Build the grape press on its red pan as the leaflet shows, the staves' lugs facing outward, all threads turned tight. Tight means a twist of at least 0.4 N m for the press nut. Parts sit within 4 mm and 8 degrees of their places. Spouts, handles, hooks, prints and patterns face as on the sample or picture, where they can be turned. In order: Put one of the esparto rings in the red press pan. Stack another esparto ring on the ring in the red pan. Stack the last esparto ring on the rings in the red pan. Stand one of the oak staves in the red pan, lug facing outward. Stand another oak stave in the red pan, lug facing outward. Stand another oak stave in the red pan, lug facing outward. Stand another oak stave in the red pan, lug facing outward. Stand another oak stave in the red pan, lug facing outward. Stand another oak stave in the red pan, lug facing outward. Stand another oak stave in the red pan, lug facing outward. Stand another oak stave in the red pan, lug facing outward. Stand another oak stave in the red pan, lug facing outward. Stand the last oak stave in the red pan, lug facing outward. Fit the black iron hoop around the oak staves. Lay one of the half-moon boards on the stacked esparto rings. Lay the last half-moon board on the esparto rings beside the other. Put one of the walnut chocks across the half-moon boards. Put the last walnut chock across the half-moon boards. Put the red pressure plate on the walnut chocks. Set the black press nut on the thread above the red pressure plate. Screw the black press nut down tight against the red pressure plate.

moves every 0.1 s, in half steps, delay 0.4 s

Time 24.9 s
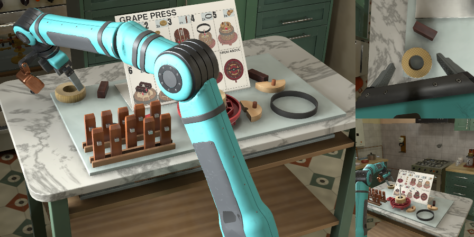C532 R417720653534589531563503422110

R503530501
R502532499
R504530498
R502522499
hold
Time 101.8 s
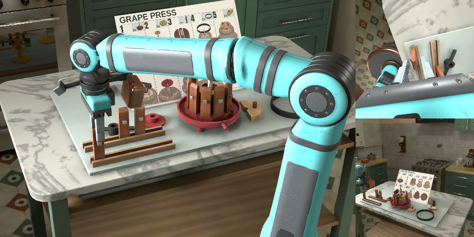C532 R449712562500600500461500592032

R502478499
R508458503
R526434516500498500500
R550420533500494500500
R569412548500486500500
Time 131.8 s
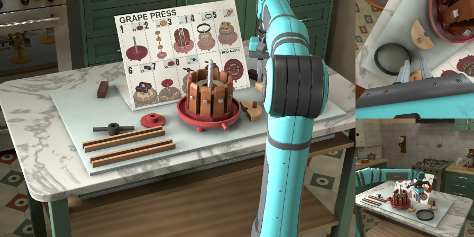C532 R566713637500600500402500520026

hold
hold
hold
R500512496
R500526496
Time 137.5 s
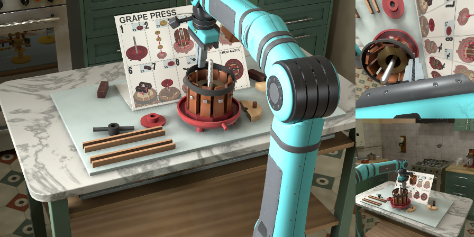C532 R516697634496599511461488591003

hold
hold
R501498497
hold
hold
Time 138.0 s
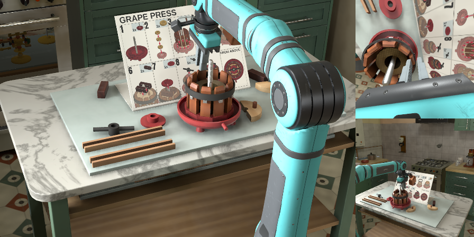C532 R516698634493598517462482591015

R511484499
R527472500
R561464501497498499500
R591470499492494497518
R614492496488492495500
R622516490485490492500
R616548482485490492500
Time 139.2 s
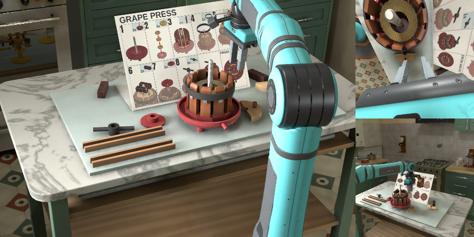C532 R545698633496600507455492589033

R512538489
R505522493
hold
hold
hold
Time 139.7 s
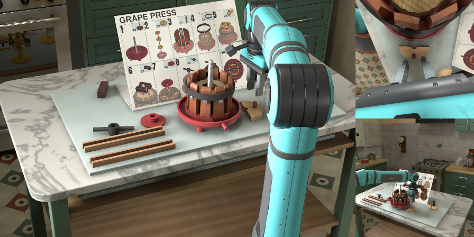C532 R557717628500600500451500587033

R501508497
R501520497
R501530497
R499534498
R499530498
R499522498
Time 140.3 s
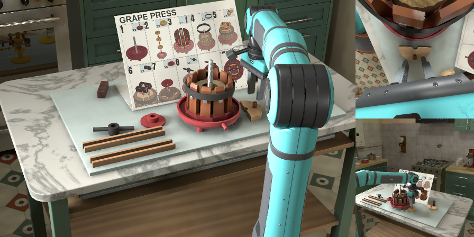C532 R557719628500600500451500587033

R501510497
R501504497
hold
hold
R499498498500498500467
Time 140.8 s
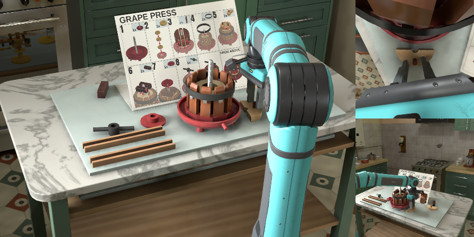C532 R557726628500600500451500587033

hold
hold
hold
R501490497
R501474497
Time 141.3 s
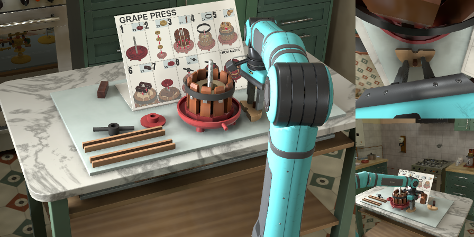C532 R557727628500600500451500587021

R499448498
R499422498
R495402498500498500500
R492390497500496500500
R480386497500492500500
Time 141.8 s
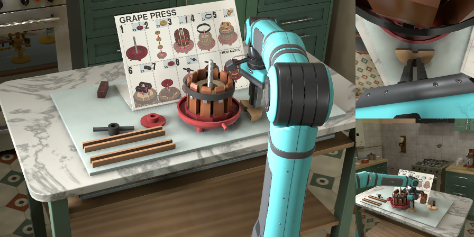C532 R557725628500600500450500587011

R470388495500490500500
R453398490500488500500
R432416485500486500500
R417444482500486500500
R414474481501488502500
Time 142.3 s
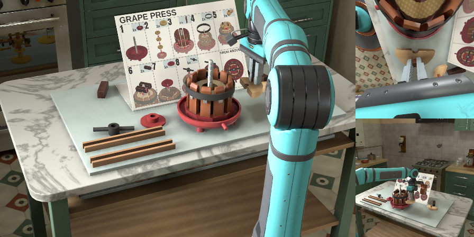C532 R556704628500600500448500586011

R427498483
R446510487499496503500
R467512492
R482508496
R494504496
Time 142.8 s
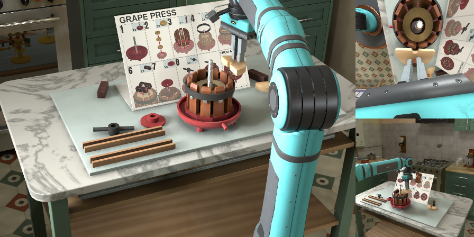C532 R540688625501600500440500580011

hold
hold
hold
R490506494
R481514489
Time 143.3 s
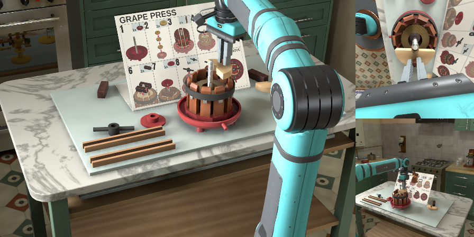C532 R532690624500600500438500579011

R481522489
R489526492
R498530496
R501532497
R501528497
R499524498
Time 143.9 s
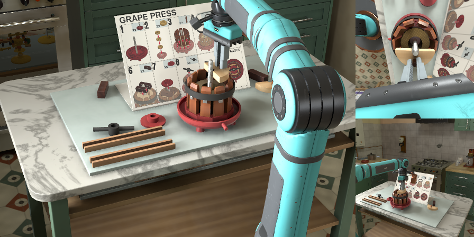C532 R530692622500600500438500579011

R499514498
R502506499500500500514
hold
hold
hold
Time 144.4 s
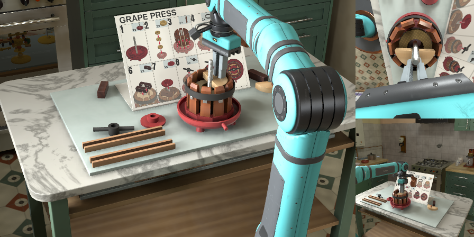C532 R529700622500600500438500579011

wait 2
R502482499
R507466505
R531462527502490499500
R555472551502480499500
R570490563500468500500
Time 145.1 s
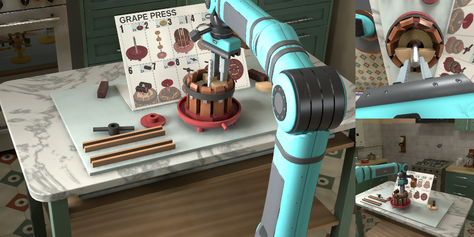C532 R529701622500600500438500579025

R573502564500462500500
R571512560500458500500
R569518557502458499507
R566524554502458499500
R563528553502458499500
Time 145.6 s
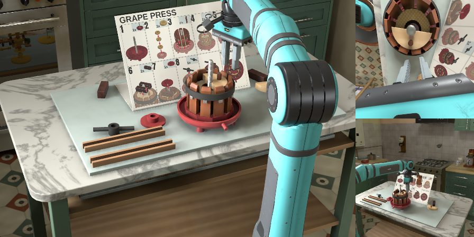C532 R539695632500600500428500569025

R562534552500458500500
R563538553500458500500
R566542554502458499500
R566546556502458499500
R566550554502462499500
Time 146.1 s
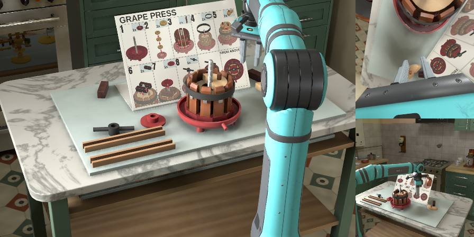C532 R555701645499600500409499541032

R561552550501470497500
R548544538501480497500
R535534525502488499500
R518520513
R510510506
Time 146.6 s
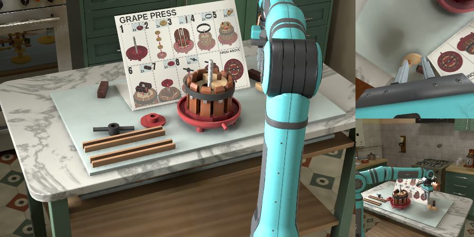C532 R570712658499600500400499510032

hold
hold
hold
hold
hold
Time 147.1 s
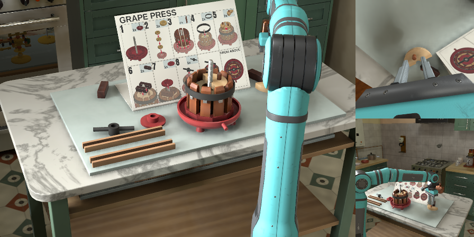C532 R576718664500600500400500502032

R501508497
R501520497
R501532497
R499534498499500498500
R498530496
R499522498
R499510498
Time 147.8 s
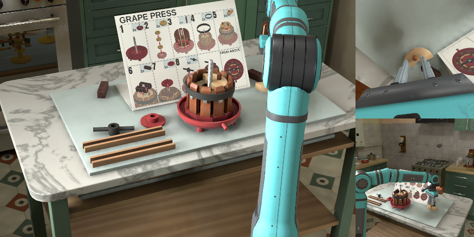C532 R576721664500600501400500502032

hold
hold
R500498496500500500468
hold
hold
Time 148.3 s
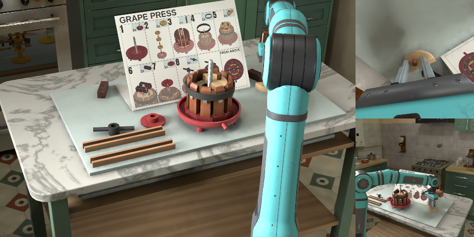C532 R576727664500600500400500502032

hold
R499488498
R499470498
R491446491501502502500
R476424479501508502500
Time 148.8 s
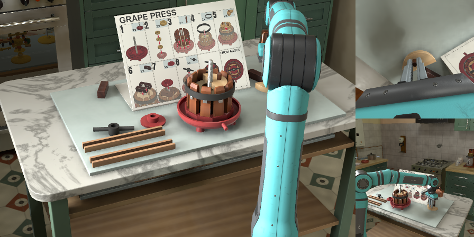C532 R576727664500600500400500502011

R458410465500516500500
R443404455500528500500
R440410452500536500500
R442420451500540500500
R443430455500542500500
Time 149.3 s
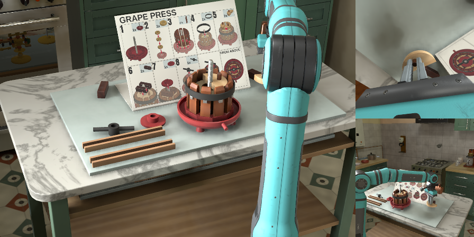C532 R574717662500600500400500505011

R446436456500542500500
R447442457500542500500
R450444458500542500500
R448448459500542500500
R450450458499542503500
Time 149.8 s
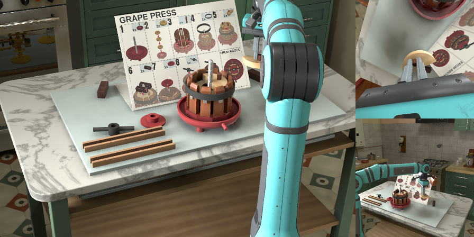C532 R560699652500600500406500534011

R450454458499542503500
R450458458500542500500
R447460457500542500500
R446462456500542500500
R446466456500544500500
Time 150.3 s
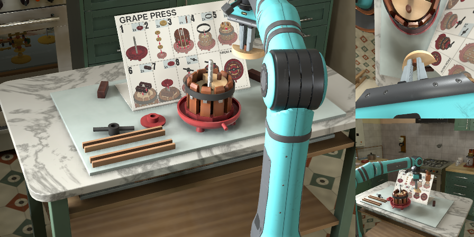C532 R549687642500600500423500564011

R446470456500542500500
R443474453501542502500
R441478449499542503500
R434488446498542501500
R430498441498538501500
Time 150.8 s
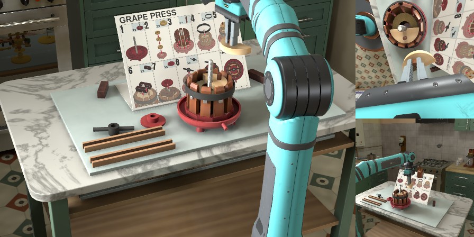C532 R536679633501600500450500586011

R434508446500530500500
R449516456501520502500
R467516470
R481512480
hold
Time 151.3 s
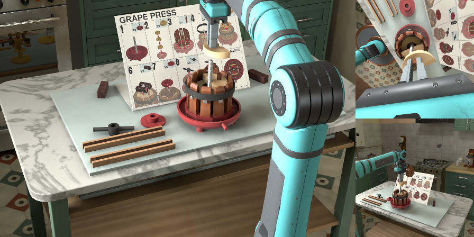C532 R522676621501600500480500598011

R498500496
hold
hold
R502514499
R504532500
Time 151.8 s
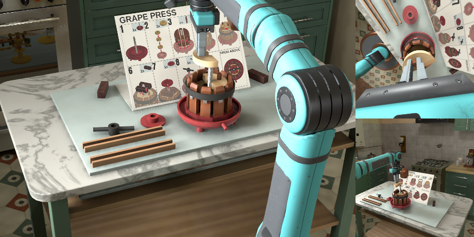C532 R515679616500600500486500599011

R504550500
R504556498
R501558497
R501556497
R502548499
R502540499
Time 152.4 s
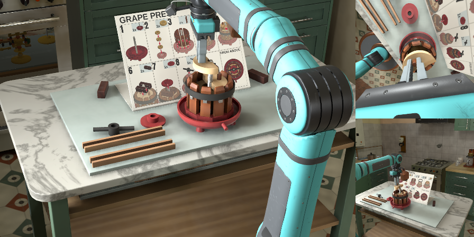C532 R516686616500600500486500599011

R501530497
R501524497
R501514497
R501506497500502500514
hold
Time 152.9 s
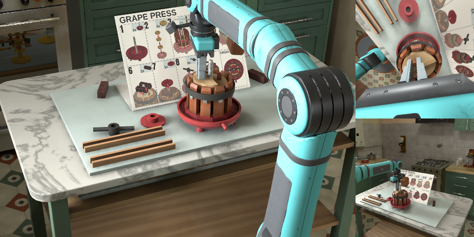C532 R516698616500600500486500599011

R501498497500500500500
hold
hold
hold
R500478500
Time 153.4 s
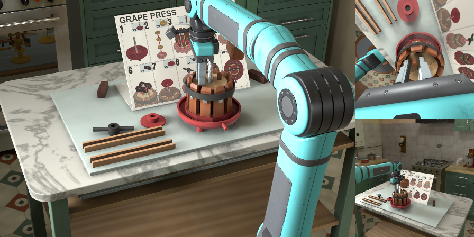C532 R516701616500600500486500599025

R503456501
R511424508500498500500
R524406517499494503500
R548408534500488504500
R571426552499482507500
R592460566497478508500
R600488573497476508540
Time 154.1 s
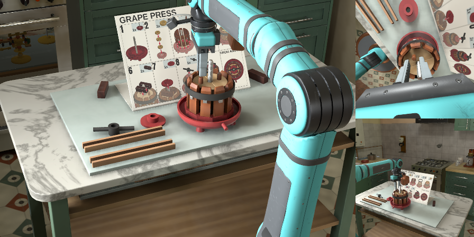C532 R517692617500600500486500599025

R601512576497474508540
R600524577497474508540
R596536579497474508537
R592542579497476508500
R585548580497476508500
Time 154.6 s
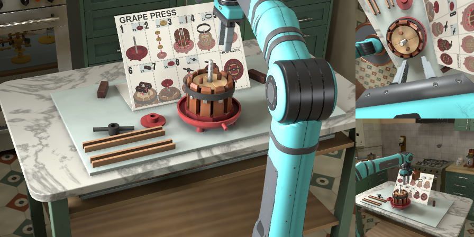C532 R535680631494600498470500596046

R582554582496476506500
R574560584496476506500
R566564586496476506500
R552570586495478507500
R542576587495478507500
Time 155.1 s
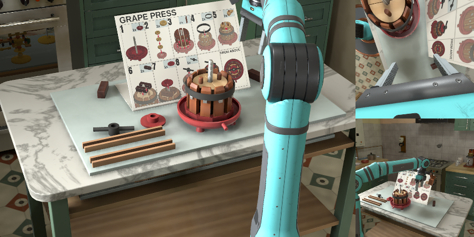C532 R556689649487599493452500588094

R522584583496480504500
R502586575497484504500
R484576557497490504500
R478560540
R482536522500498500500
